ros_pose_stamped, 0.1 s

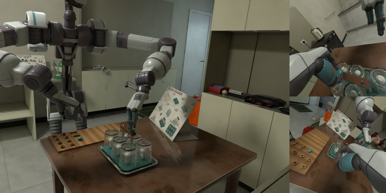R 567 -132 194, 0 -1 -100, -1 100 -1, 0, tips 44 96 117, 40 136 150, 7 50 80. L 680 144 182, 4 -3 -100, -72 69 -5, 12, tips 24 -37 153, 23 -82 155, 9 -56 86. Base. Camera 1494 -330 572, -81 53 -24, 53 85 7
right_pose: {position: {x: 0.5670, y: -0.1320, z: 0.1942}, orientation: {x: -0.007, y: 1.000, z: -0.004, w: 0.002}}
right_gripper: {position: 0.0000}
right_thumb: {thumb_x: 0.0438, thumb_y: 0.0958, thumb_z: 0.1170}
right_index: {index_x: 0.0403, index_y: 0.1357, index_z: 0.1499}
right_middle: {middle_x: 0.0072, middle_y: 0.0499, middle_z: 0.0797}
left_pose: {position: {x: 0.6800, y: 0.1439, z: 0.1820}, orientation: {x: -0.391, y: 0.920, z: -0.020, w: 0.013}}
left_gripper: {position: 0.0117}
left_thumb: {thumb_x: 0.0239, thumb_y: -0.0367, thumb_z: 0.1534}
left_index: {index_x: 0.0232, index_y: -0.0820, index_z: 0.1552}
left_middle: {middle_x: 0.0088, middle_y: -0.0557, middle_z: 0.0864}
base: {forward: 0.0000, left: 0.0000, turn_left: 0.000}

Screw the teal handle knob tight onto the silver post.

right_pose: {position: {x: 0.5670, y: -0.1319, z: 0.1941}, orientation: {x: -0.007, y: 1.000, z: -0.004, w: 0.002}}
right_thumb: {thumb_x: 0.0439, thumb_y: 0.0954, thumb_z: 0.1173}
right_index: {index_x: 0.0402, index_y: 0.1357, index_z: 0.1499}
right_middle: {middle_x: 0.0072, middle_y: 0.0499, middle_z: 0.0796}
left_pose: {position: {x: 0.6800, y: 0.1440, z: 0.1815}, orientation: {x: -0.391, y: 0.920, z: -0.019, w: 0.013}}
left_gripper: {position: 0.0000}
left_thumb: {thumb_x: 0.0220, thumb_y: -0.0467, thumb_z: 0.1514}
left_index: {index_x: 0.0242, index_y: -0.0710, index_z: 0.1532}
left_middle: {middle_x: 0.0088, middle_y: -0.0557, middle_z: 0.0861}
base: {forward: -0.0001, left: 0.0000, turn_left: 0.000}
